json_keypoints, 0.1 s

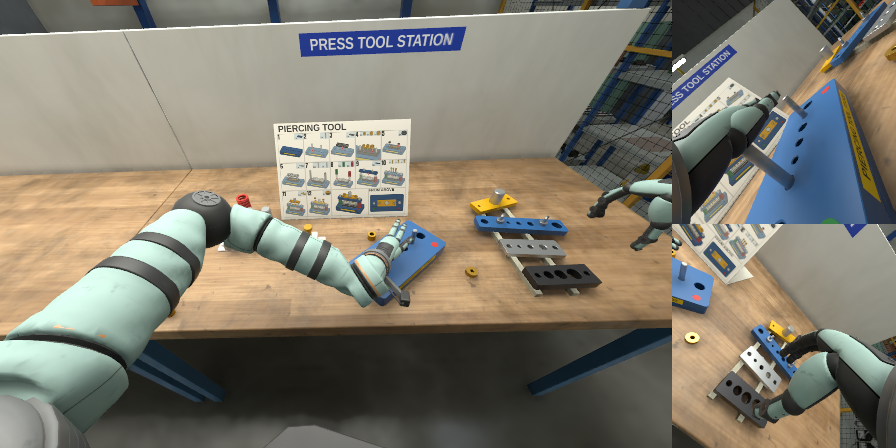R 541 -370 221, 0 0 -100, 97 26 0, 65, tips 13 0 104, 20 78 106, 5 78 105. L 546 -9 44, 46 -10 -88, -86 20 -47, 25, tips 47 -87 63, 22 -120 81, 3 -129 86. Base. Camera 143 19 517, 70 20 -68, 24 -97 -3
{"right": {"points": [541.6, -370.9, 341.5, 500.2, -381.6, 221.5, 582.7, -359.3, 221.5], "thumb": [12.7, 0.1, 104.3], "index": [19.8, 78.0, 105.6], "middle": [5.3, 78.3, 105.3]}, "left": {"points": [490.3, 3.3, 149.5, 526.2, -4.6, 33.0, 564.9, -13.5, 54.3], "thumb": [46.7, -87.0, 62.9], "index": [22.3, -120.3, 80.9], "middle": [3.3, -129.1, 85.7]}, "base": [0.0, 0.0, 0.000]}

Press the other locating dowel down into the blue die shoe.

{"right": {"points": [541.4, -370.5, 341.9, 499.9, -381.2, 222.0, 582.4, -358.9, 221.9], "thumb": [12.8, 0.3, 104.4], "index": [20.2, 78.4, 105.5], "middle": [5.2, 78.4, 105.3]}, "left": {"points": [490.1, 3.0, 138.3, 525.7, -4.8, 21.7, 564.4, -13.7, 42.8], "thumb": [46.4, -87.7, 62.7], "index": [22.2, -120.3, 80.9], "middle": [3.2, -129.1, 85.7]}}
